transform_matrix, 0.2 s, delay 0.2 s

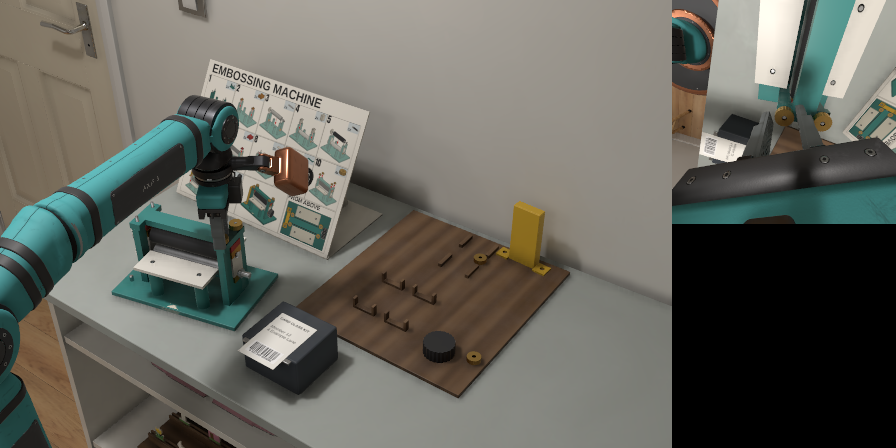R 530 -85 164, -1 0 -100, 96 27 -1, 32. Base. Camera -660 -690 1117, 77 26 -58, 29 -96 -3
matrix: -0.273 0.962 -0.007 0.530 0.962 0.273 0.002 -0.085 0.004 -0.006 -1.000 0.164; gripper: 0.032
base: 0.000 0.000 0.000

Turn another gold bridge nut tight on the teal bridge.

matrix: -0.964 0.266 -0.003 0.530 0.266 0.964 -0.003 -0.085 0.002 -0.003 -1.000 0.164
